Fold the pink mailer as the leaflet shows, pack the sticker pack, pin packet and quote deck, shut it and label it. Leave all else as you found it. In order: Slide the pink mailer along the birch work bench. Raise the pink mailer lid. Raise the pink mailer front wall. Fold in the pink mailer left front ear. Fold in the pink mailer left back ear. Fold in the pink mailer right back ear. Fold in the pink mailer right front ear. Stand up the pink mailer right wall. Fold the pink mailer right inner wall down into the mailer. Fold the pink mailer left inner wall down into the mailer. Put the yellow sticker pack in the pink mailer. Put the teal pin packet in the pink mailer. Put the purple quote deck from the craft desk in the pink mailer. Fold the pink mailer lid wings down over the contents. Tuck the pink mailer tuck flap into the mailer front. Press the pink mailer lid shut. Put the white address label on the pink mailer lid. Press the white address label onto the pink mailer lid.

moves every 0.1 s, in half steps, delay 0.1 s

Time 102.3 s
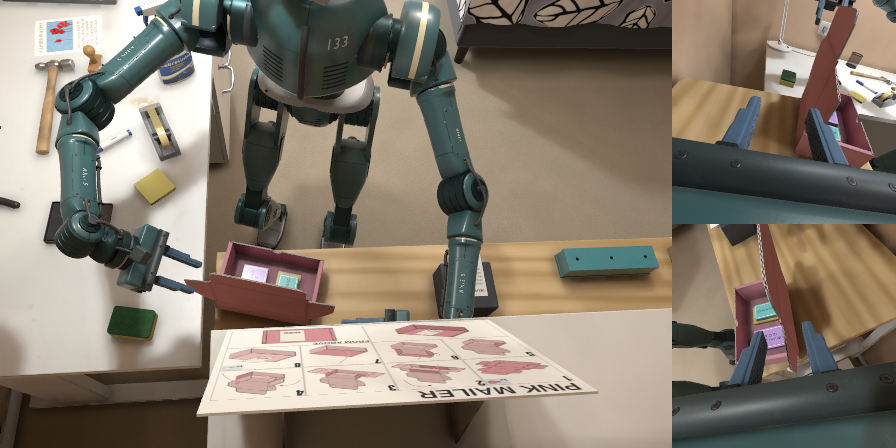C564 R454739334576564491483506402040e396714412 L525756312402518505505495600051e586732382

R520516499497500500490 L492500503497500500500
R542534498494500500500 L482498508
R555544496 L476500508
R555544493 L475500507
R549542494 L478500504500502500500
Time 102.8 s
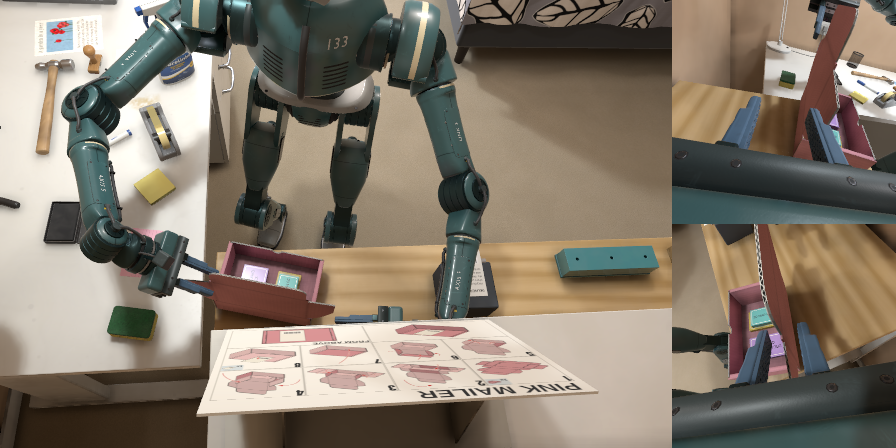C564 R463746334576564489483504402030e398718411 L521756313402518505504496600051e587733383

R539534496 L483500504
R524520498 L492500500
L497500500
hold
R497500500500500500470
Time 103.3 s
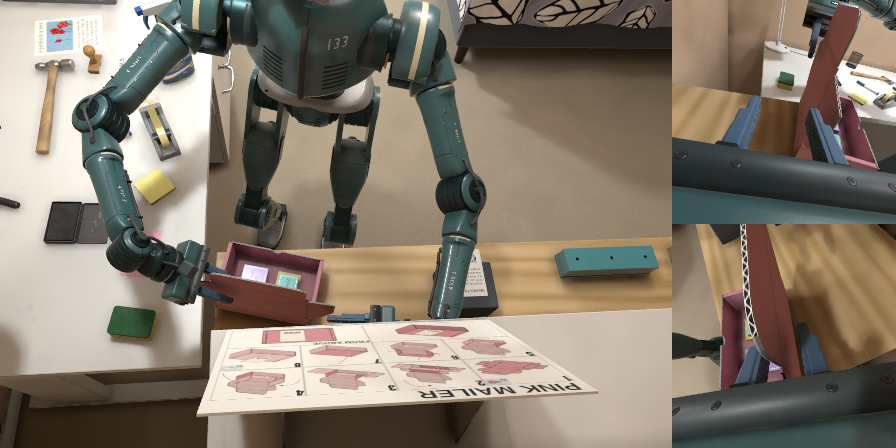C564 R471752333576564489483504402030e402721409 L518756314402518506505496600051e586734383

hold
R500500500
hold
hold
hold
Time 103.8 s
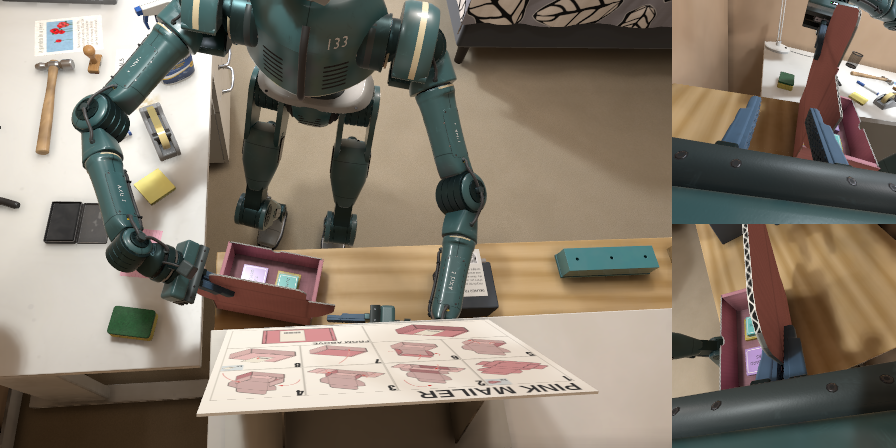C564 R470752333576564489483504402003e402721409 L518756314402518506505496600051e586734383

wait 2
L500500503
L497500521500506500500
L492500539500512500500
L486500547500514500500
L482498549501512501500
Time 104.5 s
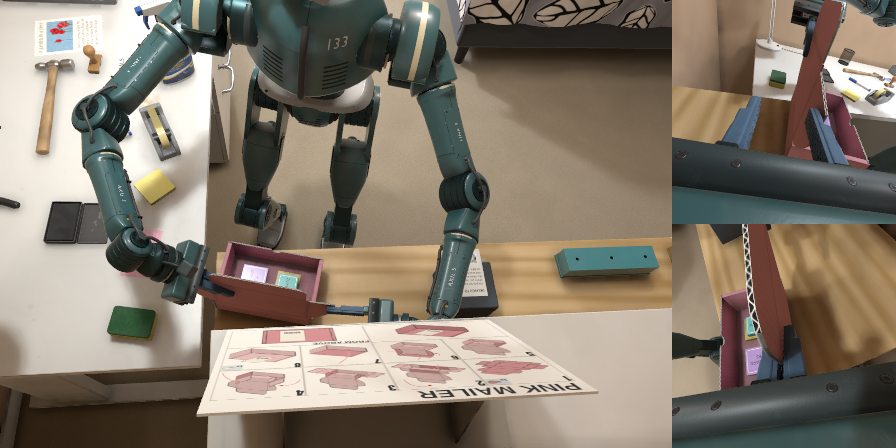C564 R470752333576564489483504401003e402721409 L517756319402518511511496599050e588735384

L472500542501510501500
L460500534
L453500525500504500500
L451500518
L448500512
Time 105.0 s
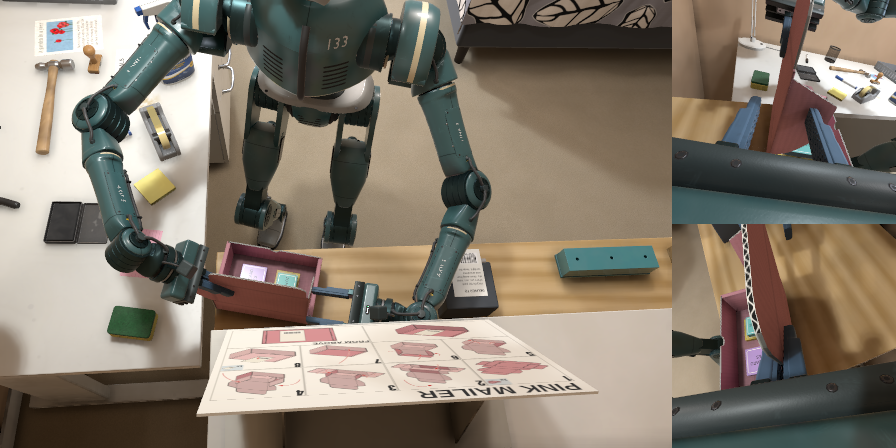C564 R470752333576564490484504401003e402721409 L508755328403518518517496598050e590738387

L447500511
L449500508
L456500503499500501460
L473500500499500501460
L490500496500498500460
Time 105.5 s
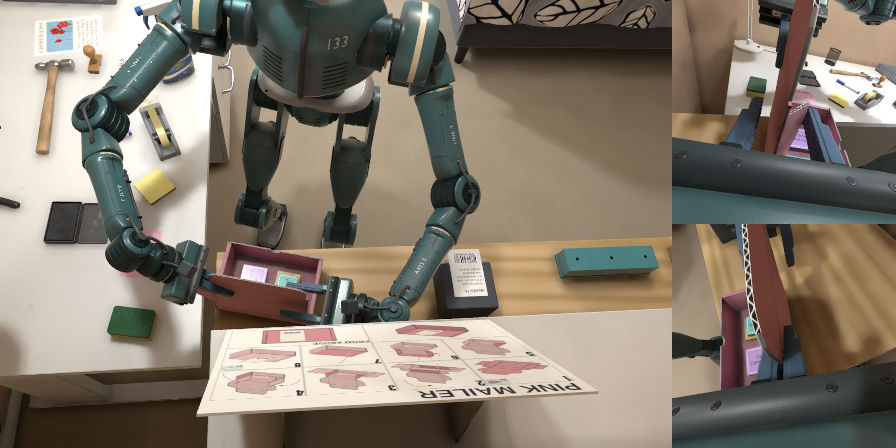C564 R470752333576564489483504402003e402721409 L495755330403517518518496598042e585740386

L500500494500498500463
hold
hold
L503500497
hold
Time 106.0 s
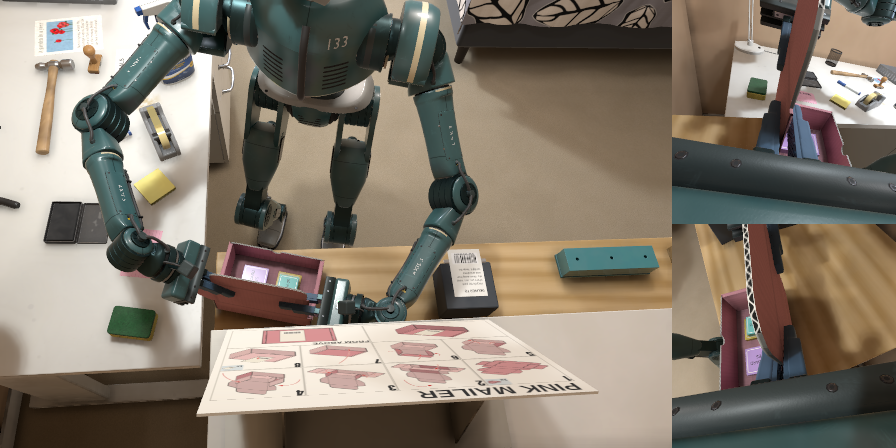C564 R471752333576564489483503402003e402721409 L495756330403517518518496598009e584740386

L501500496
hold
hold
hold
R499498501500498500515
R496496502499498501500
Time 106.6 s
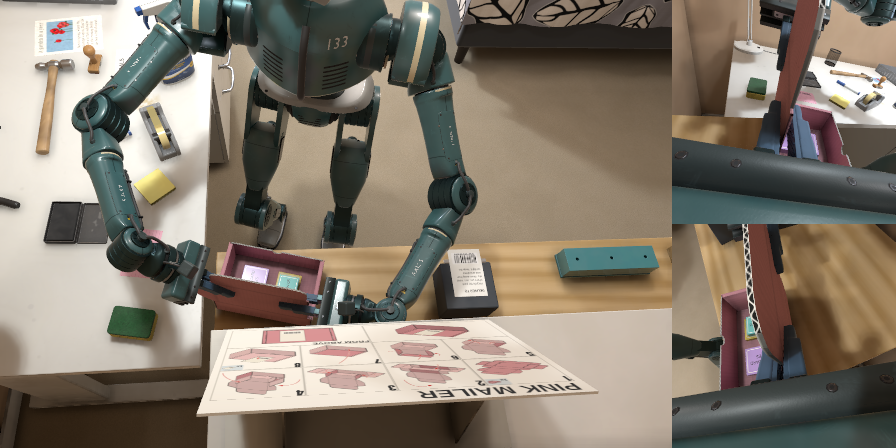C564 R471752333576564489482503402003e402721409 L495756330403517518518496598009e583740385

R478478504 L501500499
R458462505
R441450505
R435450503500500500482
R433470493497500500500
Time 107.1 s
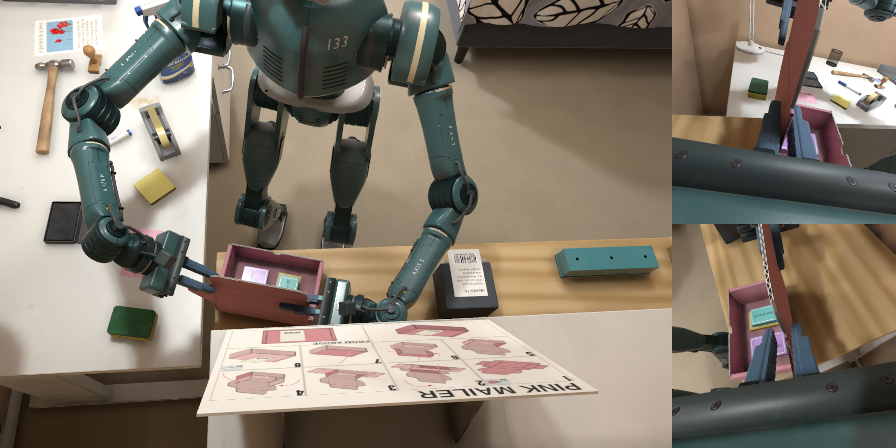C564 R460743334576564489483502401016e398718411 L495756329403517518517497598009e583740386

R437498483
R452528481497500500500
R475552488
R496560499
R507554507
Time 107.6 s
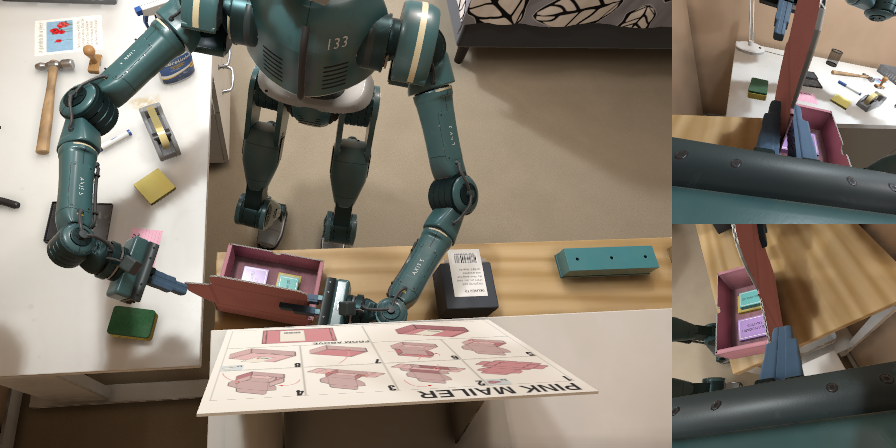C564 R448748331576564487483500401000e397718412 L495756329403517518517497598009e584740386

R511530526
R509508544
R515498549
R527498547500500500500
R538498538500506500500
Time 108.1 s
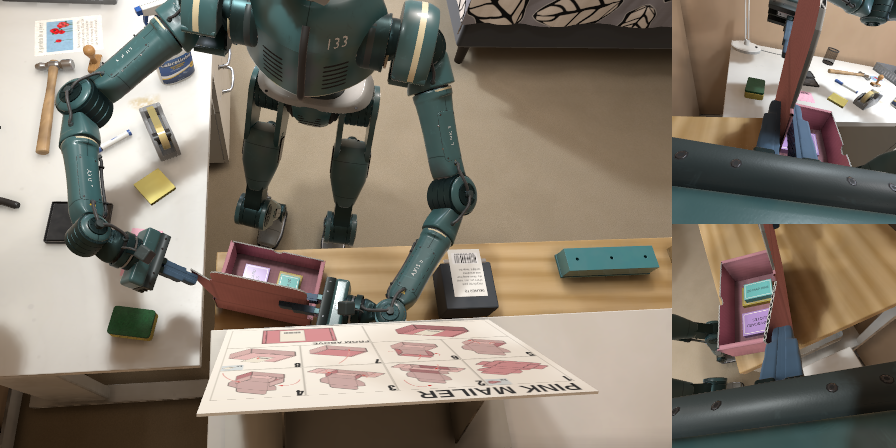C564 R451754339575564486482500402000e392722419 L495756330404517520520497598009e583740385

R546500526500512500500
R549500515501518499500e488494513
R546500507501524499500 L500500494497492500500
R533504514501520499500 L502502507485494502500
R518510522500510497500 L502502524468498506500
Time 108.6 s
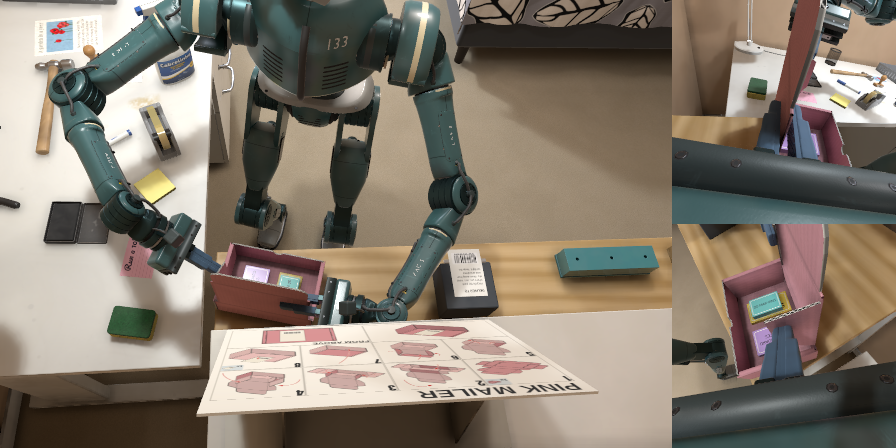C564 R463754344572565474467500406000e388721424 L495756330403517518518499598009e583740385

R510516525498506496500 L503504530462500506500
R507518525498506496500 L503508530462500506500
R505520524498506493500 L503510530462500506500
R504522522495506490500 L503510530462502506500
R505524521495506490500 L501512528462502506500
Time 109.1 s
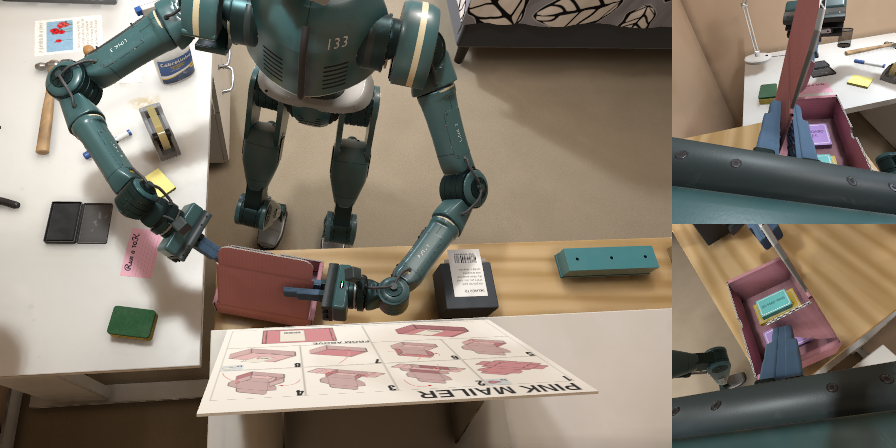C564 R465759351573561469460500408000e384723431 L497757337402517510515534593009e592746393

R505524518495506490500 L503516527463502507500
R504524517495506490500 L504518525463502507500
R503526514497506492500 L502518524463502507500
R505528513497506492500 L502520521462500509500
R503530511495508490500 L502520521462500509500
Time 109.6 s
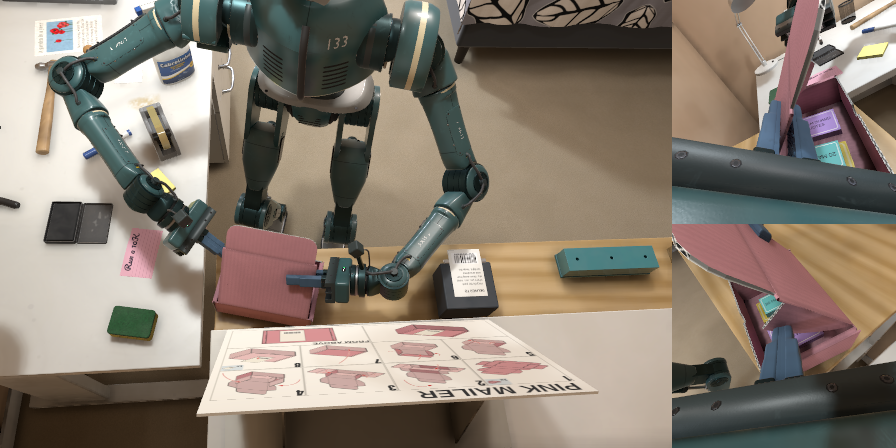C564 R466766356576553462455500411000e382728438 L498761344401514505513565574009e596751401

R502530510495508490500 L501522520463500507500e504520525
R502528507495506493500 L501522517466502507500
R502516504 L500514511479502505500
R497504500
R473492503
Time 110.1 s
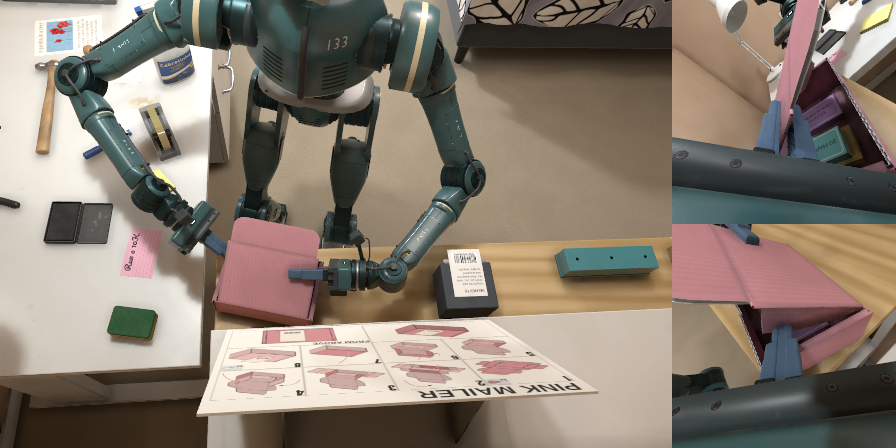C564 R466772358577547456450500413000e382732443 L498766348401510503510584554009e596757407

R451480506501502501500
R458454505505508507500
R480430498510514512500
R503422494512520516500
R520424494512522519500
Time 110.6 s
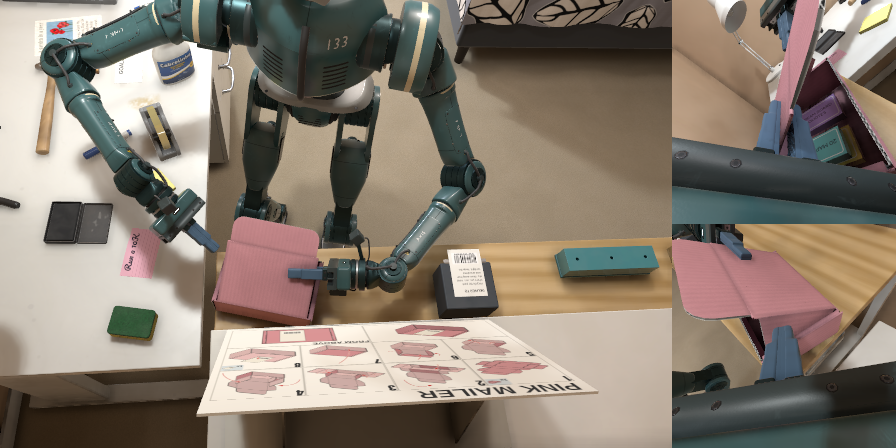C564 R458760359570554453444501417000e378724446 L498766348401510503510584554009e596757407

R545442498513522515500
R572464504512524511500
R588478511510524509500
R592486512509522508500 L500500500
R581490509507518507500
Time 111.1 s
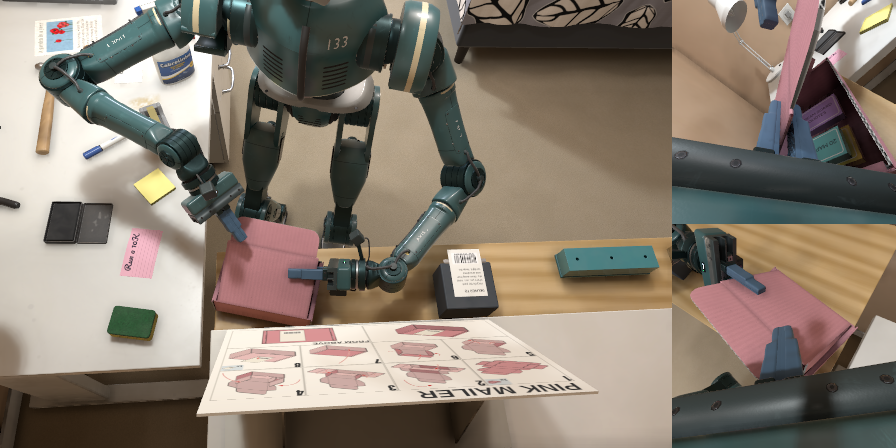C564 R476748360551567446427500431000e383719431 L498766348401510503510584554009e596757407

R563492509506514505500
R537496507503510503500
R514500502
hold
hold
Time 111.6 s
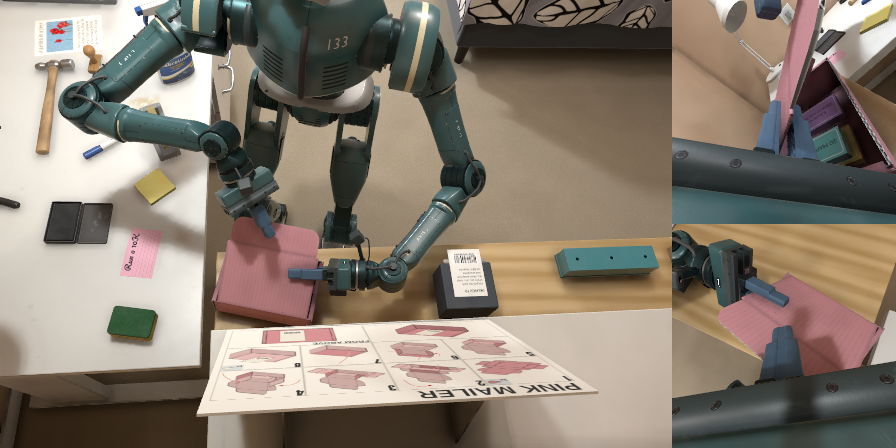C564 R487747361543571444421500439000e394722417 L498766348401510503510584554009e596757407

R503520511e499504504
R508538524500502500500
R514542526
R519544523
R518550513
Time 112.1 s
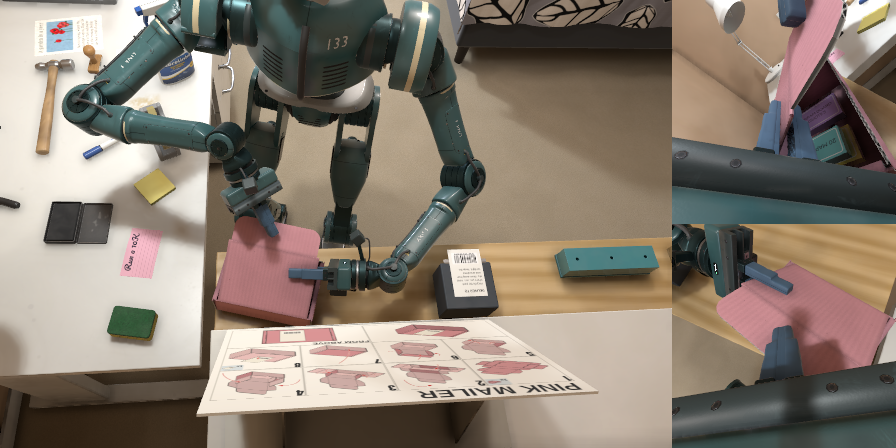C564 R489754365543570443420499439000e394725418 L499767349401510504511584553009e596757407

R506558503
R494556492
R488554486
R483544474
R484526461e498492496
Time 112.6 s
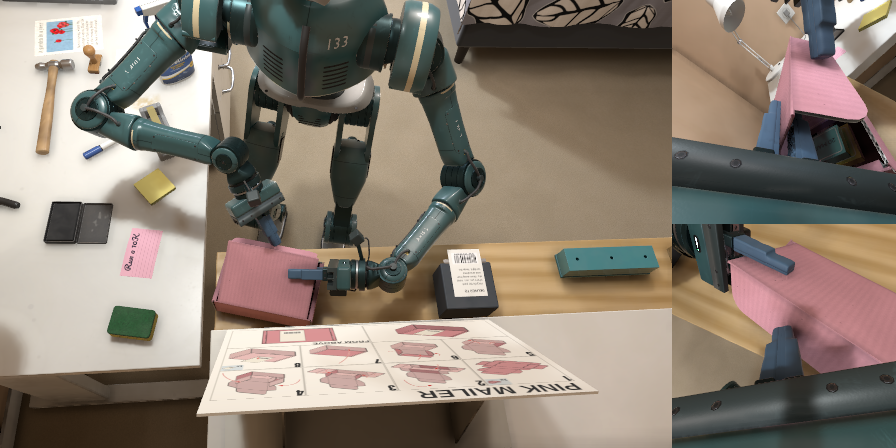C564 R490766364544570443421500439000e395732421 L498767348401511502510584553009e596757407

R486518471
hold
hold
hold
R496512496 L500506508492506503500
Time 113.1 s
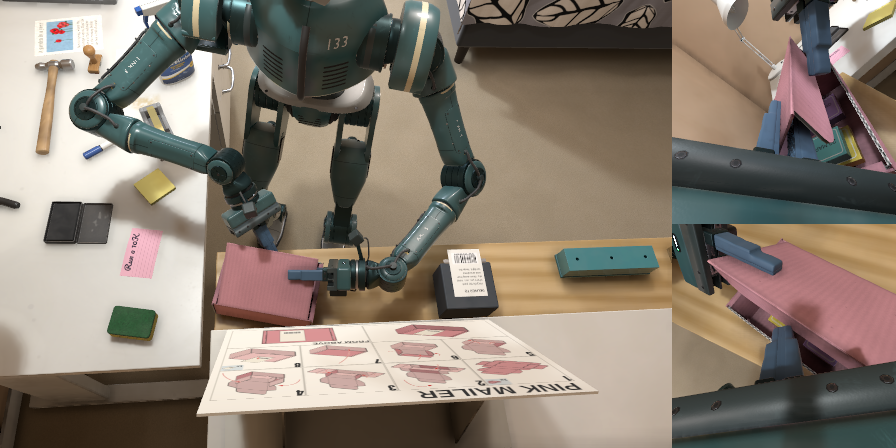C564 R488768360544570444421500438000e395731420 L498766347401511501509584554009e596757408

R497520500 L502512510482506505500
R497522500 L502516510479506505500
R497522500 L503516511479504505500
R497518500 L503518511479504505500
R497514497 L500516511482504505500
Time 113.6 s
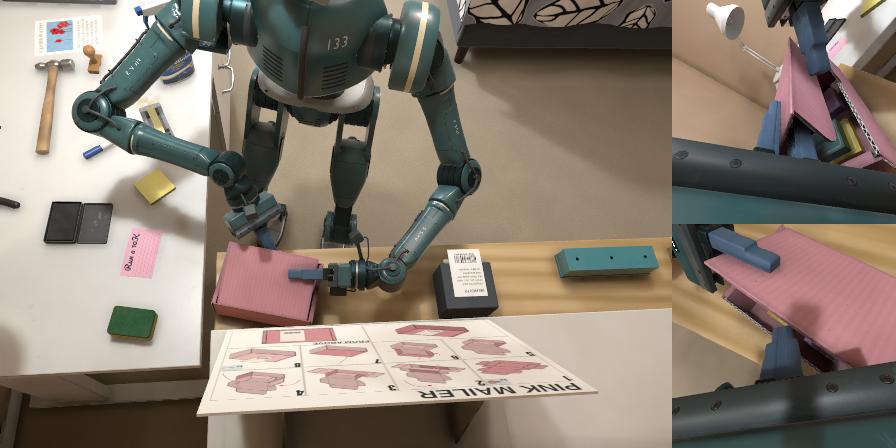C564 R489772361544570444421500439000e396733421 L498769349400508500507592539009e595759410

L500514508489504503500
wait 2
R497498494
R497496497
R499484516
R503468532 L502506507500502500500
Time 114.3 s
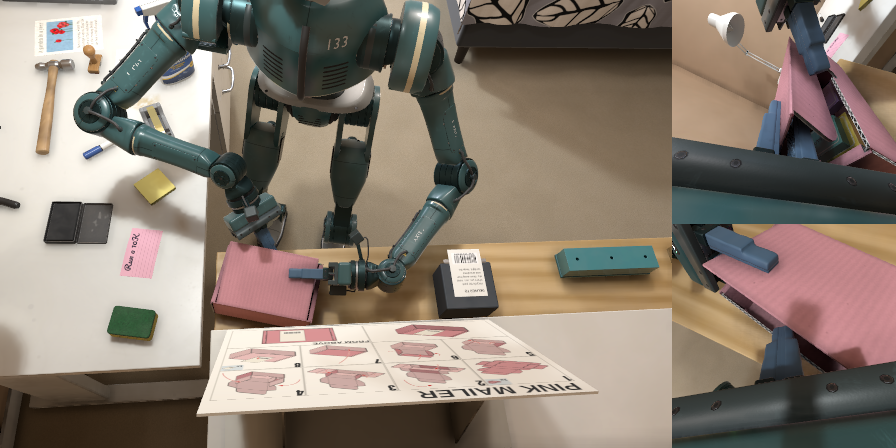C564 R489774361543571444421500439000e396734422 L498770349400506501506594532009e594761411

R503450530
R501442514
R495452485
R487468458e494468486
R481488441
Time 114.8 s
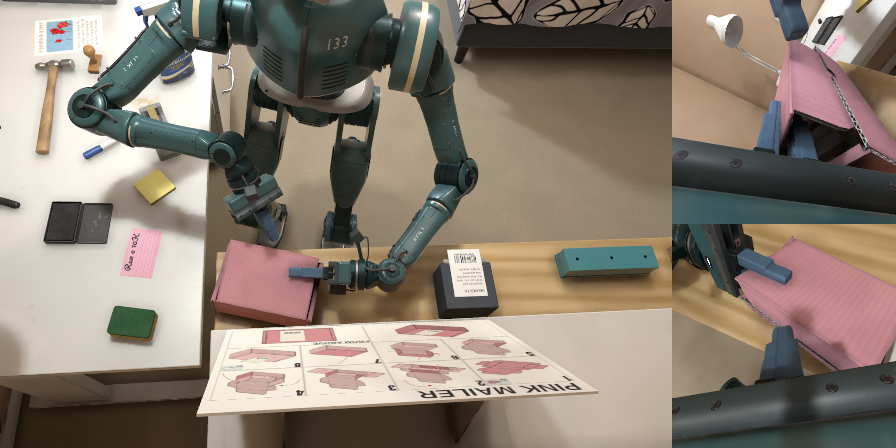C564 R488762365543571444421500439000e394730421 L498771350400506502506594532009e594761411

R479504440 L500504500499500501510
R487518461 L500504500499500501508
R494526486 L504502498500500500500
R499520499 L520498496498502496500
R499508501 L539498493498504490500
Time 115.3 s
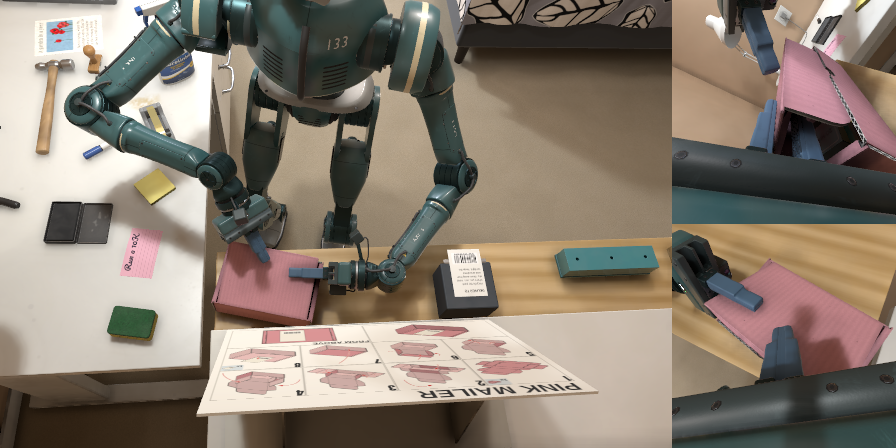C564 R485764354543571444421500439000e394728420 L499772350400506502507594532018e594761412

R499508501 L553498489498504485500
R499508501 L559500489496506480500
R499508501 L559500489495508476500
R500510503 L555498491499510472500
R499520504 L551478501519508471500
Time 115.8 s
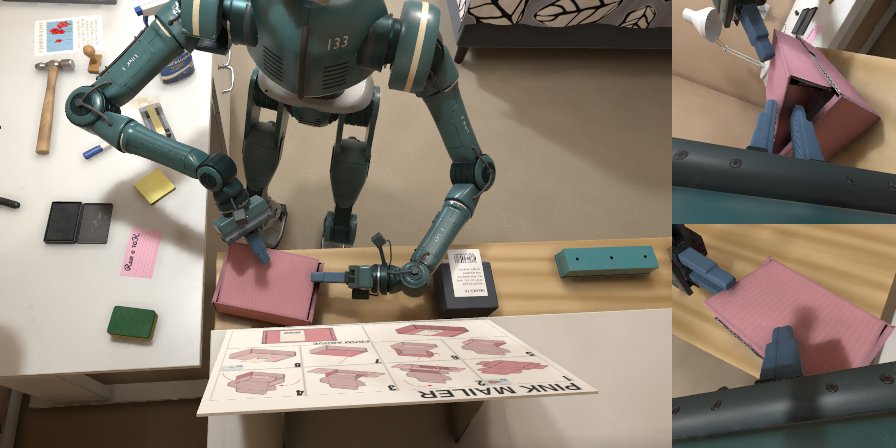C564 R485765354543570444421500439000e394729420 L513771348403522507523593528017e603753409

R500530506 L549460509541502476500
R500530506 L540458512562482486500
R500528506 L529464513576460494500
R500522503 L526468513583450498500
R500520503 L529470513585448499500
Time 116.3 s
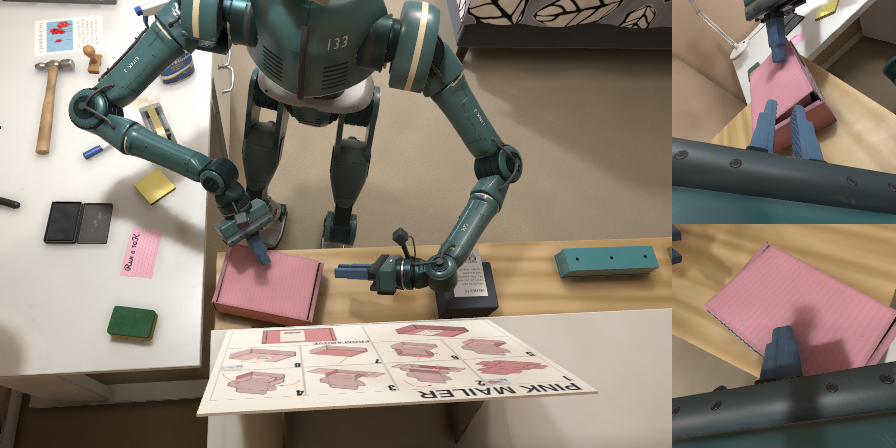C564 R485771355543570444421500439000e395732422 L524762349407535511533567567017e614741408

R501520501 L532476516586448501500
R500518500 L539480520584450504513e557438544
R500512500 L556484525576454518500
L572490531566456531500
L575496531555462532500
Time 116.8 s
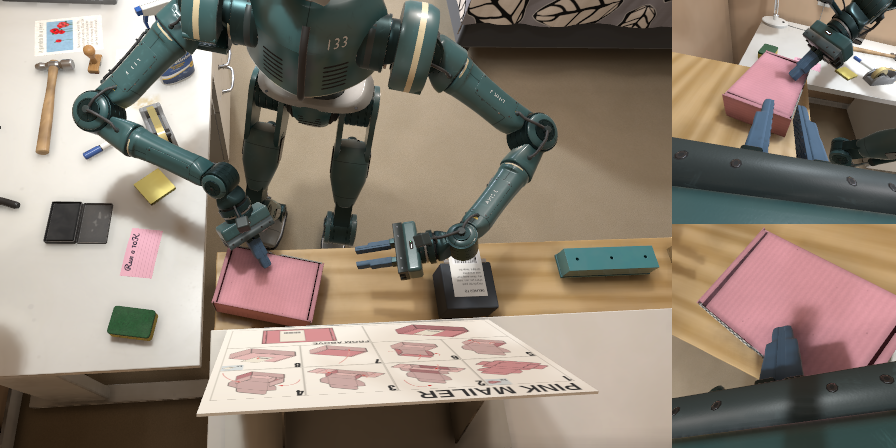C564 R485775356543570444421500439000e395734423 L536755354405529491489496599028e629727421

L566500526542468528500
L560504523537472528500
L560506523535474527500
L565506524538472527500
L569506525541470529500e495410482
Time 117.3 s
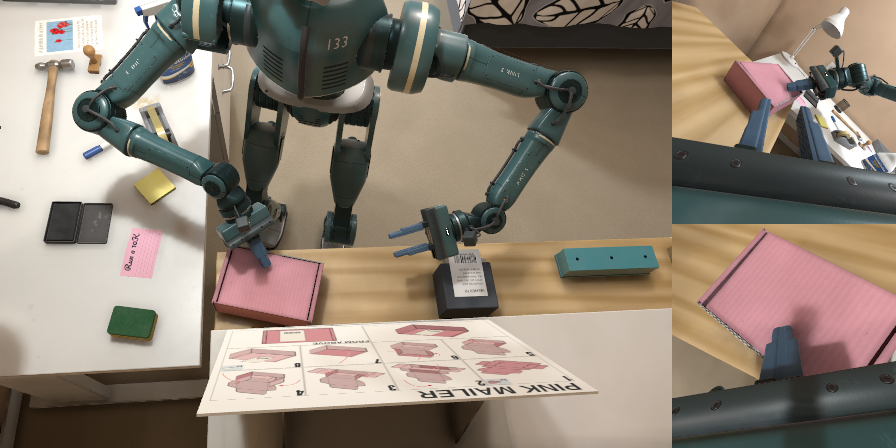C564 R485775356543570444421500439000e395734423 L554755362405512470468451581030e637706432

L576506524542466531500e493436490
L590506529547460535500e491444495
L610510536557452544500e488446489
L622514542564448548500
L626518546566446550500
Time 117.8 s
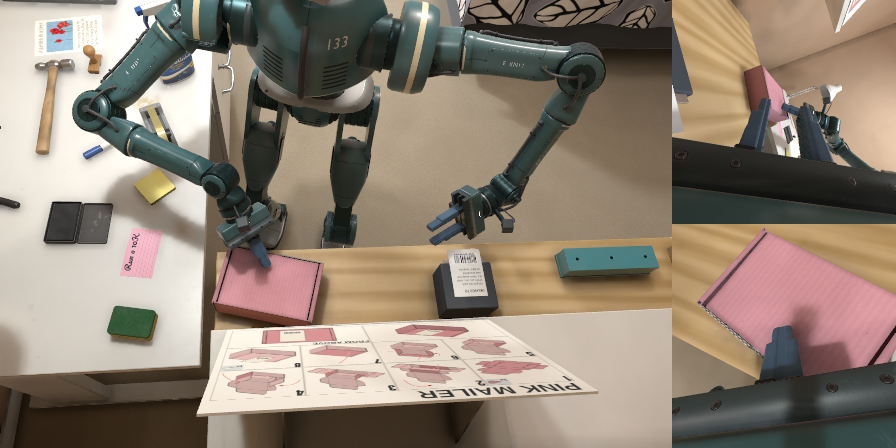C564 R485775356543570444421500439000e395734423 L578757370419503441469413538030e635685428

L598514536550458540500
L545506517524480522500
hold
hold
hold
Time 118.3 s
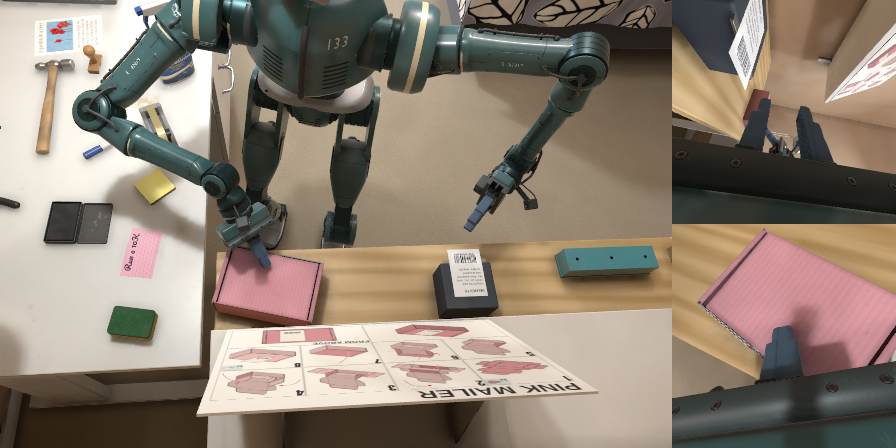C564 R485775356543570444421500439000e395734423 L598760377437509422489401498030e633679427

L500502500
L516504506509494505500
L546508518525482517500
L550508519526480519500
L526504510513488509500
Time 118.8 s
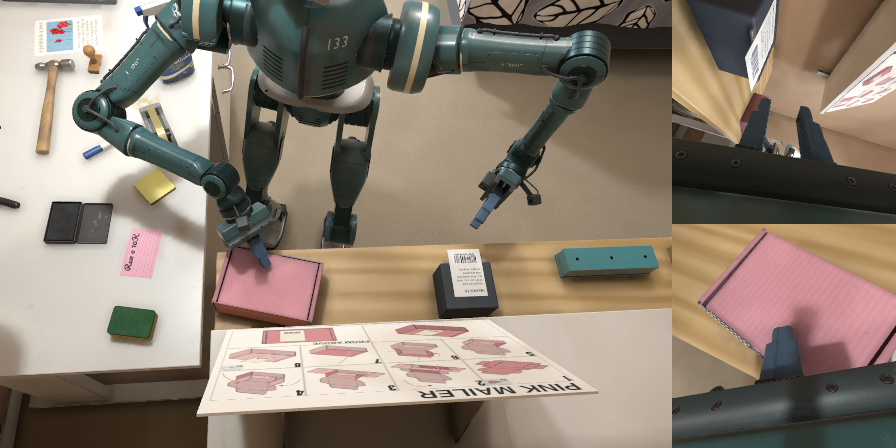C564 R485775356543570444421500439000e395734423 L604761380443513419498401486030e632678427

hold
hold
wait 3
L499502499
hold
hold
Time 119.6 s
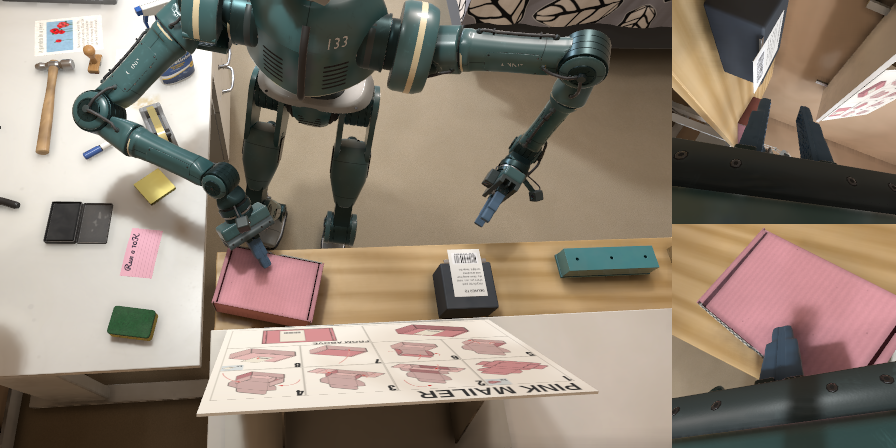C564 R485775356543570444421500439000e395734423 L605761380445514417500401483030e632678426

hold
R497470497e494478492 L490524488490514502500
R491442495503496503500e489458485 L478548477480530504500
R482446487506480511500e486438479 L476556475479532502500
R469466477512462519500e488432478 L476548473480530501500
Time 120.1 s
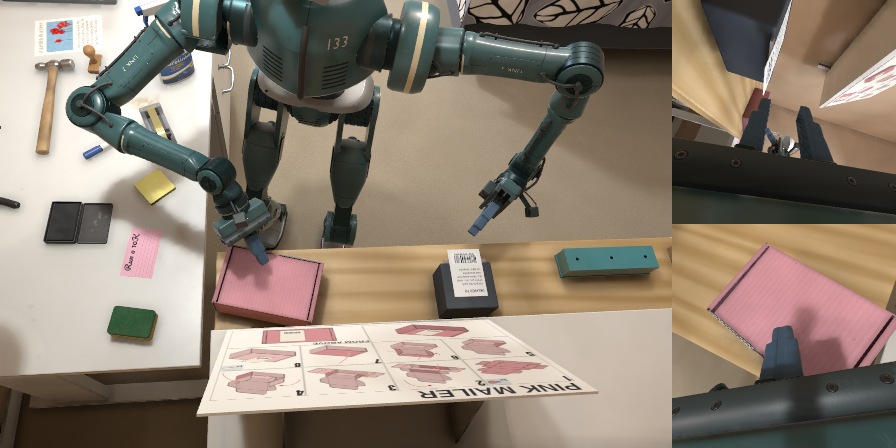C564 R484768355544572446423499436000e394730421 L602768377434506425500400492030e635687429

R456478468514452523500 L480530468486518501500
R453484468514450523500 L487516467
R452484469515448525500 L490506466
R452486469515448525500 L493502469501500499470
R456486471514452521500 L496502480
